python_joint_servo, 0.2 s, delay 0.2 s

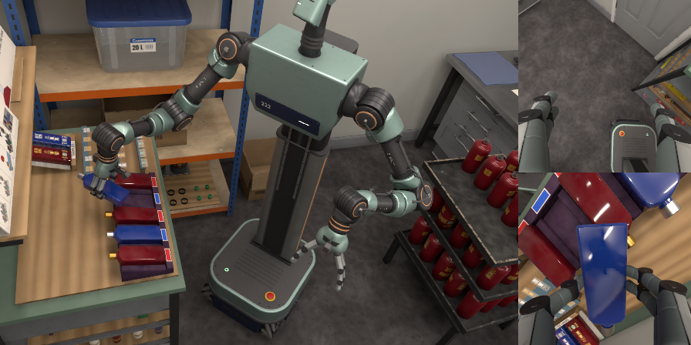R joints 20 25 92 17 -110 -11, 510 -417 155, 3 -15 -99, 99 15 1, 52, tips 0 -34 145, 12 35 146, -12 34 146. L joints -11 41 137 32 -92 119, 421 310 212, 43 0 -90, 0 -100 0, 126, tips 0 75 145, 12 -74 147, -12 -74 147. Torso joints 785. Base. Camera 1209 422 1331, -65 -29 -71, -52 85 13
right.servo_j([0.352, 0.443, 1.613, 0.289, -1.927, -0.192])
right.gripper.move(0.052)
right.move_thumb(0.000, -0.034, 0.145)
right.move_index(0.012, 0.035, 0.146)
right.move_middle(-0.012, 0.034, 0.146)
left.servo_j([-0.184, 0.716, 2.391, 0.558, -1.612, 2.075])
left.gripper.move(0.126)
left.move_thumb(0.000, 0.075, 0.145)
left.move_index(0.012, -0.074, 0.147)
left.move_middle(-0.012, -0.074, 0.147)
torso.move(0.785)
base.move(0.000, 0.000, 0.000)

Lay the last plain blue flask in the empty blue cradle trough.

right.servo_j([0.064, 0.409, 1.922, 0.233, -1.833, -0.581])
right.gripper.move(0.037)
right.move_thumb(0.000, -0.005, 0.136)
right.move_index(0.012, 0.010, 0.140)
right.move_middle(-0.012, 0.010, 0.140)
left.servo_j([-0.184, 0.717, 2.391, 0.559, -1.610, 2.076])
